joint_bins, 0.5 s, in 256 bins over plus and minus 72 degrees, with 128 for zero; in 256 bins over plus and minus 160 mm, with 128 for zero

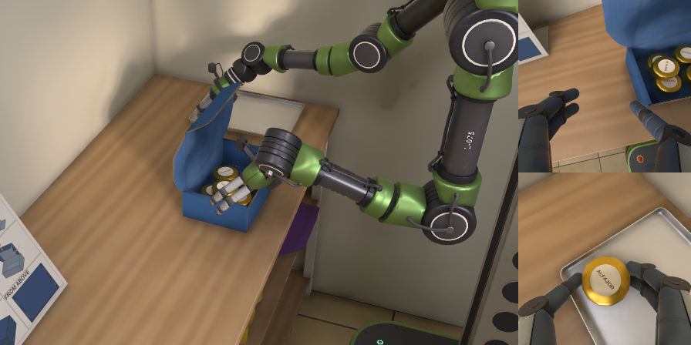R joints 12 32 44 45 -44 71, 766 -327 27, 47 -25 -85, -47 -88 0, 60, tips 0 -38 145, 12 38 147, -12 40 147. L joints 11 -8 121 41 -99 56, 510 214 162, 61 -2 -79, -29 -93 -21, 71, tips 0 45 145, 12 -44 147, -12 -44 146. Torso joints 690. Base. Camera 118 1341 1094, 23 -78 -59, -95 -31 4

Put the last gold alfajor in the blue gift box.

128 121 149 121 116 137 84 128 133 127 128 124 127 128 123 127 128 128 128 128 128 128 145 128 128 128 128 128 128 128 128 128 128 128 128 128
